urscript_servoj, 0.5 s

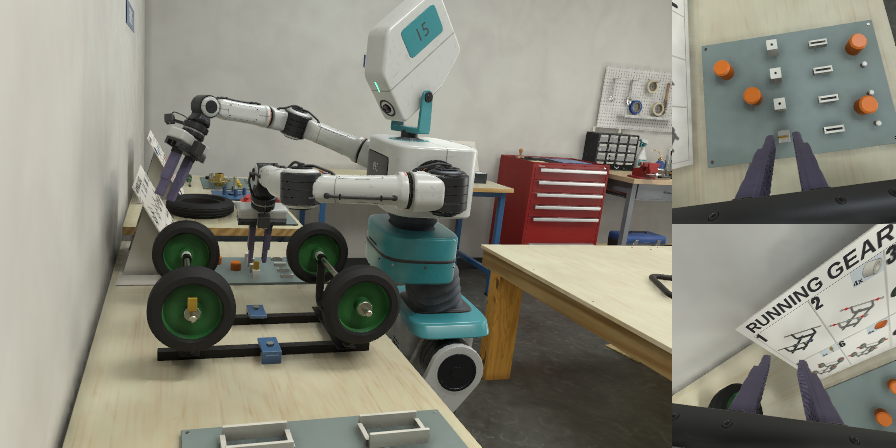R joints 109 30 -101 63 108 -70 -114, 669 -166 236, 36 27 -90, -48 -77 -42, 41. L joints 88 -4 -93 79 89 -68 -1, 421 -175 64, 3 -31 -95, -99 -10 0, 27. Torso joints 348. Base. Camera 507 1422 533, -18 -96 -22, -98 17 8
servoj([1.8996, 0.5180, -1.7646, 1.0922, 1.8776, -1.2172, -1.9974]) # right
rq_move(174) # right
servoj([1.5279, -0.0730, -1.6302, 1.3756, 1.5447, -1.1951, -0.0161]) # left
rq_move(202) # left
set_torso([0.348])
set_base([0.000, 0.000, 0.0000])

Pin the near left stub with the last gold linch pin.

servoj([1.4940, -0.0736, -1.6523, 1.3681, 1.5164, -1.1681, -0.0195]) # left
set_base([0.000, 0.000, -0.0003])
